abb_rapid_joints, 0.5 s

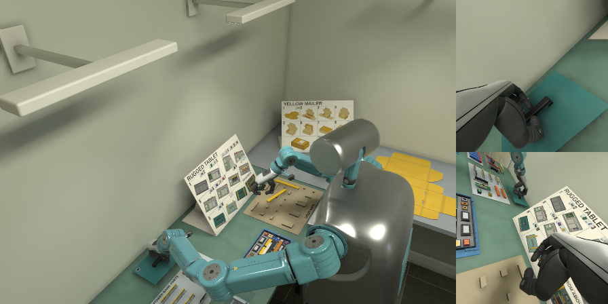R joints 35 40 -24 124 50 -86 10, 460 -190 110, -1 0 -100, 82 57 0, 8, tips 18 30 106, 18 64 108, 7 43 74. L joints 73 36 -77 63 51 -48 36, 673 281 18, 1 0 -100, -100 0 -1, 8, tips 17 -31 106, 18 -64 108, 6 -43 74. Torso joints 293. Base. Camera -81 919 1145, 46 -70 -55, -84 -54 -2
T_ROB_R: MoveAbsJ [34.6,39.9,-23.9,124.3,49.7,-86.0,10.2], vmax, fine, tool0;
T_ROB_R: g_MoveTo 7.9;
T_ROB_R: Set_thumb [17.9,30.4,106.5];
T_ROB_R: Set_index [18.1,63.5,108.2];
T_ROB_R: Set_middle [6.6,43.1,73.9];
T_ROB_L: MoveAbsJ [73.4,35.6,-76.6,62.8,51.4,-47.5,36.5], vmax, fine, tool0;
T_ROB_L: g_MoveTo 7.8;
T_ROB_L: Set_thumb [17.4,-30.6,106.3];
T_ROB_L: Set_index [17.8,-63.8,107.5];
T_ROB_L: Set_middle [5.9,-43.1,74.0];
Set_torso [292.7];
Set_base [0.0,0.0,0.0];

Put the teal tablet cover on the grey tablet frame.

T_ROB_R: g_MoveTo 8.4;
T_ROB_R: Set_middle [6.6,43.1,74.0];
T_ROB_L: g_MoveTo 1.6;
T_ROB_L: Set_thumb [18.3,-34.9,104.7];
T_ROB_L: Set_index [19.0,-57.0,106.3];
T_ROB_L: Set_middle [5.9,-43.0,71.9];
Set_base [-0.1,0.0,0.0];
